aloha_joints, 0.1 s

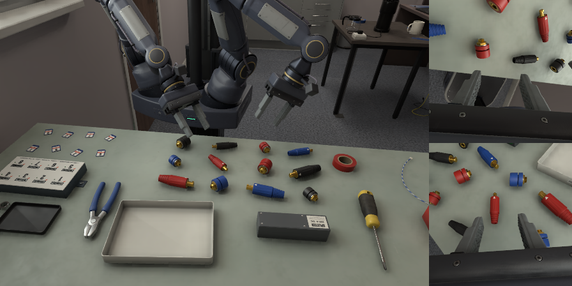R joints -31 42 13 107 92 -5 61, 432 189 98, 36 65 -67, 87 -50 -2, 50. L joints -32 40 -106 113 50 85 119, 318 367 107, 20 -40 -89, 41 -79 45, 56. Torso joints 441. Camera 1069 451 534, -78 -26 -58, -32 95 1
[-0.564, 0.694, -1.849, 1.980, 0.880, 1.478, 2.079, 0.51, -0.549, 0.733, 0.227, 1.868, 1.612, -0.081, 1.071, 0.45, 0.441]

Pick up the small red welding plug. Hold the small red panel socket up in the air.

[-0.633, 0.941, -1.868, 1.969, 0.879, 1.415, 2.296, 0.51, -0.613, 0.844, 0.258, 1.764, 1.728, -0.225, 1.019, 0.45, 0.441]
